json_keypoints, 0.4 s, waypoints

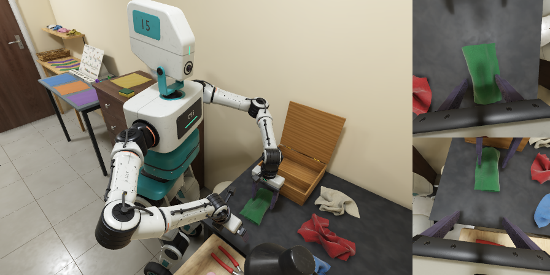R 401 -163 56, 13 39 -91, 95 -30 0, 128. L 479 40 39, 0 0 -100, -96 27 0, 82. Base. Camera 543 -703 883, -35 74 -58, 91 42 0
{"right": {"points": [385.7, -210.5, 165.5, 330.3, -140.8, 56.2, 471.4, -185.5, 56.4]}, "left": {"points": [478.9, 39.4, 159.3, 429.8, 53.3, 39.2, 528.4, 25.8, 39.3]}, "base": [0.0, 0.0, 0.000]}

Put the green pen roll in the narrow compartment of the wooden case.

{"right": {"points": [385.7, -210.5, 165.5, 330.4, -140.8, 56.1, 471.5, -185.5, 56.4]}, "left": {"points": [479.0, 39.8, 140.8, 429.7, 53.8, 20.8, 528.3, 26.2, 20.8]}, "base": [0.0, -0.1, 0.000]}
